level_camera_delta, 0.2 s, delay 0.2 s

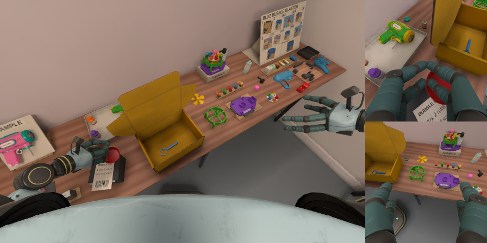R 384 402 268, -49 64 59, 77 0 64, 112, tips 19 -66 131, 19 66 131, -19 66 131, -19 -66 131. L -314 562 205, 36 68 64, 87 0 -49, 0, tips 19 7 131, 19 -6 131, -19 -7 131, -19 9 131. Base. Head 0 60. Camera 710, 0 87 50, 100 0 0

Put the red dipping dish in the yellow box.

R501500500500500500500i500500500m500500500 L605488494505522496500t500498499i500504498m500505498r500495498
